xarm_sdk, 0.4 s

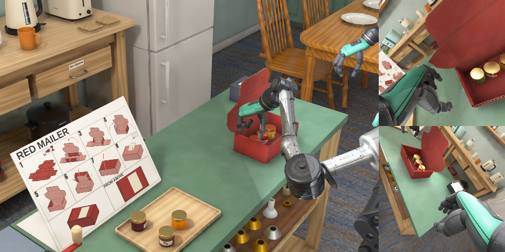R 384 -359 1016, -1 0 -100, 86 50 0, 31, tips 15 24 125, 21 70 125, 4 70 125, -12 70 121, -27 72 109. L 535 146 952, 0 1 -100, -100 -2 0, 40, tips 15 -9 124, 15 -84 125, 6 -44 74, -10 -41 66, -21 -39 60. Base. Camera -76 1454 1805, 47 -72 -50, -83 -55 1
right.set_servo_cartesian([384.0, -358.6, 1015.7, -179.8, -0.3, 120.2])
right.set_gripper_position(277)
right.move_thumb(15.4, 23.6, 124.7)
right.move_index(21.1, 69.7, 125.3)
right.move_middle(3.5, 70.0, 125.0)
right.move_ring(-12.0, 70.2, 121.3)
right.move_little(-27.0, 72.3, 109.2)
left.set_servo_cartesian([535.2, 145.8, 951.9, 179.9, 0.6, -88.8])
left.set_gripper_position(354)
left.move_thumb(15.1, -9.0, 124.3)
left.move_index(14.8, -84.1, 125.2)
left.move_middle(6.3, -43.9, 73.8)
left.move_ring(-9.8, -40.5, 65.8)
left.move_little(-21.3, -38.8, 59.7)
base.move(0.0, 0.0, 0.0)

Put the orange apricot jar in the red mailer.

right.set_servo_cartesian([383.9, -358.5, 1015.9, -179.8, -0.3, 120.2])
right.set_gripper_position(275)
right.move_thumb(15.3, 23.7, 124.7)
right.move_ring(-12.0, 69.7, 121.2)
right.move_little(-27.1, 72.2, 109.1)
left.set_servo_cartesian([535.2, 231.5, 955.8, 179.8, 0.6, -87.2])
left.set_gripper_position(353)
left.move_thumb(15.1, -9.1, 124.3)
left.move_index(14.8, -84.3, 125.2)
left.move_middle(6.3, -43.9, 73.9)
left.move_ring(-9.8, -40.8, 65.1)
left.move_little(-21.2, -38.6, 60.0)
base.move(0.0, -0.1, 0.0)
